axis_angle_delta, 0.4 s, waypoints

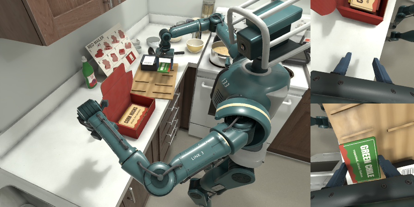R 498 -311 120, 0 1 -100, 99 15 0, 77. L 512 332 160, 0 -23 -97, -100 0 0, 55. Base. Camera 148 690 788, 29 -67 -69, -93 -37 -3

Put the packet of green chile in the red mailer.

right position: 0.6 15.1 0.3; rotation: 0.12 -0.02 -0.99 2.9; gripper: 6.9
left position: 0.0 0.0 0.0
base: 0.0 0.0 0.0
